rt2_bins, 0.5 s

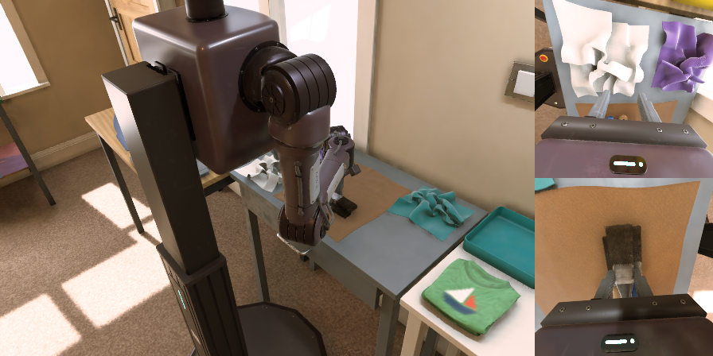R 370 -21 831, 0 0 -100, -100 0 0, 35. L 362 209 897, 21 0 -98, 98 -1 21, 50. Base. Camera -316 -679 1613, 45 67 -59, 78 -62 -10

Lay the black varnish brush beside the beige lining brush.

0 128 128 127 128 128 128 140 128 128 128 128 128 128 139 128 128 128
